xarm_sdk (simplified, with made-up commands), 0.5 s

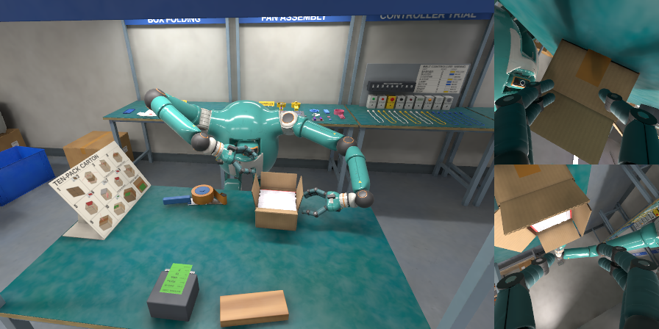R 454 41 266, -18 85 -49, -92 3 40, 66, tips 0 -42 146, 12 41 146, -12 41 147. L 485 279 86, -34 -87 -35, 90 -19 -40, 67, tips 0 42 146, 12 -41 146, -12 -41 147. Base. Camera 1415 51 765, -89 -3 -46, -3 100 -1
right.set_servo_cartesian([454.1, 41.2, 265.7, 140.8, 50.7, -124.2])
right.set_gripper_position(444)
right.move_thumb(0.0, -42.0, 145.8)
right.move_index(11.5, 40.6, 146.4)
right.move_middle(-11.5, 41.2, 146.7)
left.set_servo_cartesian([485.1, 278.6, 86.2, -131.2, 58.1, 122.0])
left.set_gripper_position(448)
left.move_thumb(0.0, 42.4, 145.6)
left.move_index(11.5, -41.4, 146.4)
left.move_middle(-11.5, -41.1, 146.9)
base.move(0.0, 0.0, 0.0)

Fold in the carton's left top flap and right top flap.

right.set_servo_cartesian([454.4, 41.3, 265.5, 140.8, 50.7, -124.2])
right.set_gripper_position(447)
right.move_thumb(0.0, -42.0, 145.9)
right.move_index(11.5, 40.5, 146.5)
right.move_middle(-11.5, 40.8, 146.3)
left.set_servo_cartesian([485.3, 278.5, 86.1, -131.2, 58.1, 122.1])
left.set_gripper_position(452)
left.move_thumb(0.0, 42.4, 145.5)
left.move_index(11.5, -41.3, 146.1)
left.move_middle(-11.5, -41.5, 147.0)
base.move(-21.5, 54.8, -3.3)
